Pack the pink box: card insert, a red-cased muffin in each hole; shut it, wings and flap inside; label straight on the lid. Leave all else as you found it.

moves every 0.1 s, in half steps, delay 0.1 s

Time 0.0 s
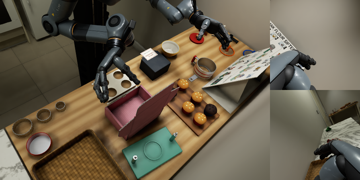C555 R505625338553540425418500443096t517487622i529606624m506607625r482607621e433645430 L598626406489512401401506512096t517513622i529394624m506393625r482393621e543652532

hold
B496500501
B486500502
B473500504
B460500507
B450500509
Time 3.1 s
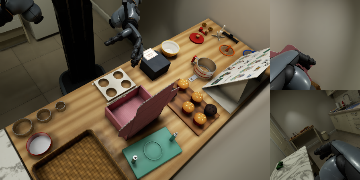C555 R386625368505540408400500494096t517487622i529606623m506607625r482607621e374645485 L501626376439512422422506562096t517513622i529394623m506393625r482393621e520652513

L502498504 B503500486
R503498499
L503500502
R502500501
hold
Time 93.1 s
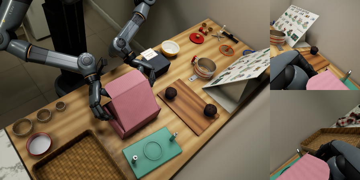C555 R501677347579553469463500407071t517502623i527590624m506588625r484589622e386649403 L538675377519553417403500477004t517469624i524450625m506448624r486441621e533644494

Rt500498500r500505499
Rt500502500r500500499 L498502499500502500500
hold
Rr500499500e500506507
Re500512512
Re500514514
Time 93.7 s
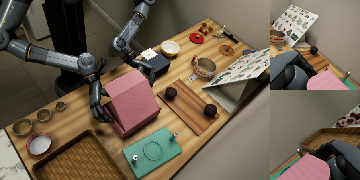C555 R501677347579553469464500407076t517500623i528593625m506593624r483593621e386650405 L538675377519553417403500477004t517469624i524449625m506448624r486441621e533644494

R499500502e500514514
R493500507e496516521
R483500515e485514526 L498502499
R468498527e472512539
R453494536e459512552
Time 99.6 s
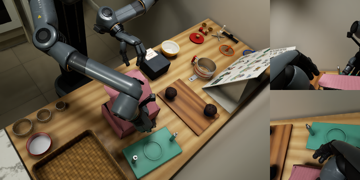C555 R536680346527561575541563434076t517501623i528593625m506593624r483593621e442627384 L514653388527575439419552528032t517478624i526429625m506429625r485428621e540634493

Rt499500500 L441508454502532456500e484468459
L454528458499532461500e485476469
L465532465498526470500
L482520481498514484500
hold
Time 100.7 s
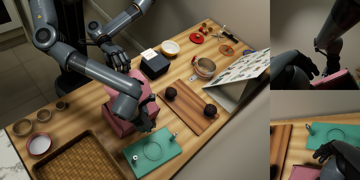C555 R536680346527561574541563434076t517501624i528593625m506593624r483593621e442627384 L503657378535565432448573544032t517478624i526429625m506429625r485428621e536629485

hold
R499500502498502499500 L494514501
R497500501497504498500t500500499 L489532502
R497500501497504498500 L491540503503500499500
R497500501496504495500 L497538501506500502500
R497500501496504495500 L502536497511500502500r500501500e494504498
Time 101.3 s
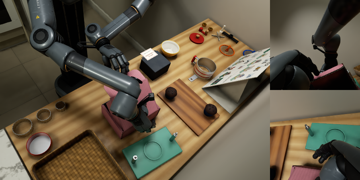C555 R536679346530562572541560431076t517500623i528593625m506593624r483593621e438628383 L502664378534567434448572546032t517478624i526429625m506428625r485428621e534632485

R497500501495504497500t499500500 L504534493515500503500e497500498
R497500501493504496500 L510530488517500504500e494500494
R497500501493504496500 L514526483518498505500
R497500501495502497500 L516520479521498504500
R499502502496502495500 L515520477521498504500
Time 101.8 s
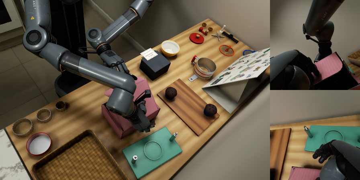C555 R535679346535564568540556427076t517501623i528593625m506593624r483593621e433630382 L504672376533576444446564555031t517478624i526429625m506431624r485429621e532632483

R499504502496500495500 L516518479517498504500i500499500m500498501
R498502503493500496500t498500500 L515516481512498503500i500497500
R498504503493500496500 L512516486
R497506505492500495500 L509518489504500501500i500497501
R496508507487500491500t497497500 L508522496m500496501
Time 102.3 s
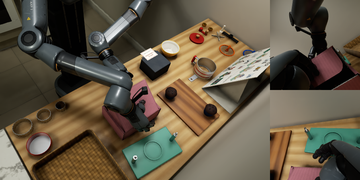C555 R535679346538566565542550424073t519503624i528593625m506593624r483593621e428631382 L506676372532583454444556561031t517478624i526429624m506432624r485429621e529632481

R495510508483500489500t496496499 L503526502502500501500i500499500m500494501
R493510510482500488500t496495499 L501530506i500501500e497506501
R493512510480498487500t495495499e456510505 L500530507m500492502
R493512510481498485500t495494499e461510505 L500528507m500492502
R493514510483500489500t494494499 L498524506m500491502
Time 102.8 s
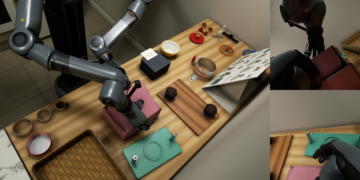C555 R534680348546571554547533418074t519503624i528593625m506593624r483593621e418634383 L505683373531583455444555562031t517478624i526429625m506432624r485429621e528634481

R496512507490500493500 L499514504m500491502
Rt493493499 Lm500490502
hold
R499510504t492493499 Lm500491501
R497510505497498501500 L506498499500498500500m500490501
R496514507490496493500t492493498 L498492506
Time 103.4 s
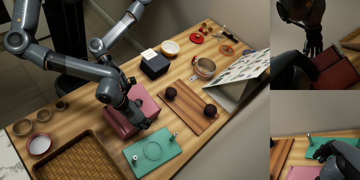C555 R534680348549571550548526416075t518502624i528593625m506593624r483593621e416635384 L504686375531584455443554562032t517478624i526429625m506430624r485429621e527635482

R492518509482494488500t492493498 L490482515500496500500
R489520510478492486500 L492472519500494500500
R491514506481492485500 L497464519m500500501
R492512504483496486500t501503500i500498500m500499500 L510466525500496500500m500506500
R493510503483498489500t503506501 L522472531500496500500m500507499e531490518
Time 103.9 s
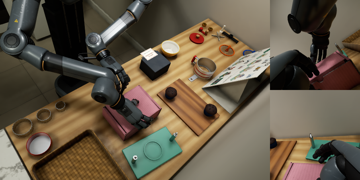C555 R532683350555572543554508416081t513495623i528593625m506593624r483593621e410639387 L503679379533584456441554560036t517478624i526429625m506422626r485429621e531635484

R495510504485500490500 L537478541500496500500e543488529
R498510503488500490500t501507501 L545484544e549488539
R501512506493500493500t500506501 L534492529
Rt498504500
Ri500501500 L503502499
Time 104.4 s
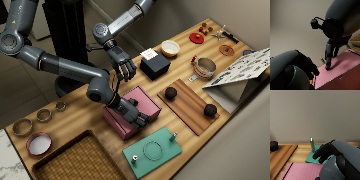C555 R531683350560571536555496417076t519499624i528591625m506592624r483594621e406642389 L511675388533584457440554559033t517478624i526429625m506428625r485429621e539632490

hold
R501508498 L506500506t500501500i500499500r500499500
R500482500t497500500i500502500m500502500r500501500 L525496543499502502500
R498454499496500502500t497505500i500497500m500497500r500499500 L544494582499506502500e562488577
R482438495494498513500t499510500i499491500m500491500r500499500 L556492608499508502500e573476600
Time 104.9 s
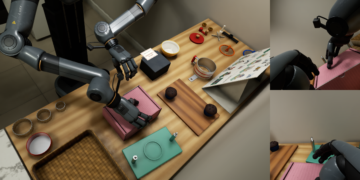C555 R531681350560571536555496416076t518500623i528593625m506593624r483594621e406640388 L515675394533584456440554559034t517478624i526428625m506428625r485428621e546631499

R457442489491494525500t499513500i499488500m500488500 L558490617498508503500e569468614
R434454481488490540500t499512500i499488500m500488500 L556490618498506503500e558464624
R418466475487488549500t500511500i499488500m500488500 L557490614501506503500e544458629
R412470474485486552500t500510500i499488500m500488500 L560492613501508503500e532448641
R414472475484486554500t500509500i500495500m500493500 L559492615498508503500e517438645
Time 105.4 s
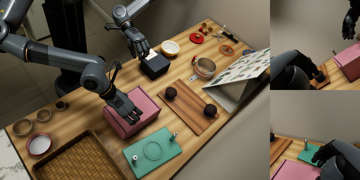C555 R515669345532590531560506420042t517517623i526575625m506576625r483593621e399620381 L530672424528584453443554563034t517479624i526428625m506428625r485428621e560621533

R417474477485486552500t500507500i500495500m500495500 L559492615498506503500e498434645
R428478482488488547500t500499500m500499500 L555496606501506503500e483432632
R456488488493492529500t500500499i500496500m500498500r500499500 L543516569501504503500
R484496492t500502500i500499500r500495500 L527534528
R499502494501500503500t500502500i500499500r501489500 L514530504
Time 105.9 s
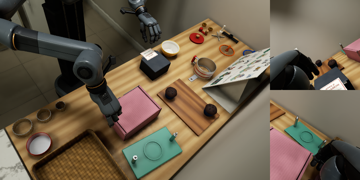C555 R496664340494597522563520425029t517523623i525568625m506569625r483593621e398611380 L543673449523584451446553565034t517479624i526428625m506428625r485428621e558609560

Rt500499501i500501500r500498500
R502502501t500499500i500499500r500496500
Rt500502500i500498500m500499500r501493500
Rt500502500i500501500r500498500
Rt500502500i500499500r500495500
